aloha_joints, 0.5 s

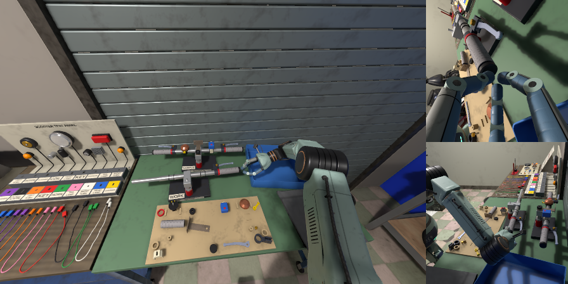R joints 18 61 61 55 90 43, 568 17 112, -11 87 -48, 5 -47 -88, 8, tips 0 -13 146, 8 5 146, -12 7 146. Torso joints 279. Base. Camera 58 207 740, 77 -2 -64, -3 -100 0
[0.312, 1.072, 1.069, 0.957, 1.566, 0.759, 0.06, 0.000, -0.013, 0.146, 0.008, 0.005, 0.146, -0.012, 0.007, 0.146, 0.279, 0.000, 0.000, 0.000]

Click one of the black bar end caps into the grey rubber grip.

[0.309, 1.072, 1.076, 0.958, 1.560, 0.754, 0.00, 0.000, -0.005, 0.146, 0.004, 0.002, 0.147, -0.005, 0.003, 0.147, 0.279, 0.000, 0.000, 0.000]
